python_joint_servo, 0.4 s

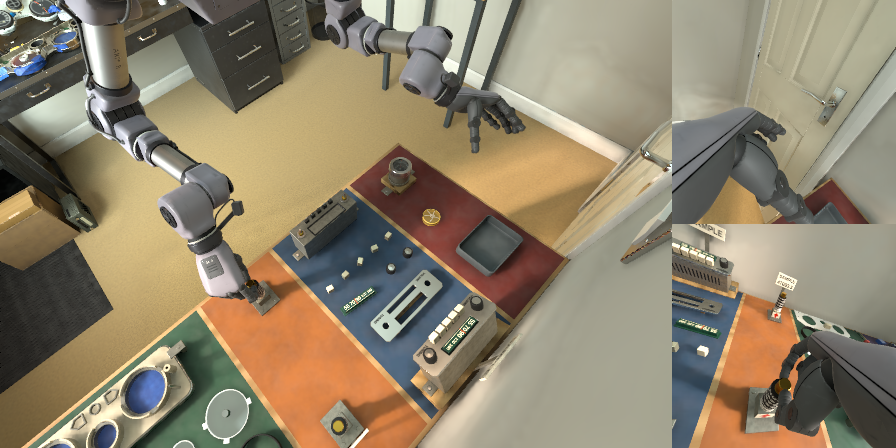R joints -29 20 120 0 -54 43, 343 -355 92, 9 15 -98, 91 -42 1, 4, tips 13 32 108, 22 58 110, 5 44 64, -12 42 57, -28 40 52. L joints -12 7 122 153 55 -76, 496 254 191, 79 -21 -58, -26 -97 -1, 96, tips 15 12 123, 26 -105 124, 5 -106 125, -16 -106 122, -40 -102 103. Torso joints 648. Base. Camera 681 -345 778, -41 28 -87, 67 73 -8
right.servo_j([-0.509, 0.343, 2.098, 0.009, -0.938, 0.757])
right.gripper.move(0.004)
right.move_thumb(0.013, 0.032, 0.108)
right.move_index(0.022, 0.058, 0.110)
right.move_middle(0.005, 0.044, 0.064)
right.move_ring(-0.012, 0.042, 0.057)
right.move_little(-0.028, 0.040, 0.052)
left.servo_j([-0.215, 0.123, 2.124, 2.664, 0.967, -1.333])
left.gripper.move(0.096)
left.move_thumb(0.015, 0.012, 0.123)
left.move_index(0.026, -0.105, 0.124)
left.move_middle(0.005, -0.106, 0.125)
left.move_ring(-0.016, -0.106, 0.122)
left.move_little(-0.040, -0.102, 0.103)
torso.move(0.648)
base.move(0.000, 0.000, 0.000)

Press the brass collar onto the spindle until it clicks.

right.servo_j([-0.509, 0.324, 2.063, 0.001, -0.910, 0.743])
right.gripper.move(0.000)
right.move_thumb(0.019, 0.057, 0.093)
right.move_index(0.020, 0.033, 0.091)
right.move_middle(0.005, 0.045, 0.063)
left.servo_j([-0.216, 0.126, 2.127, 2.666, 0.970, -1.333])
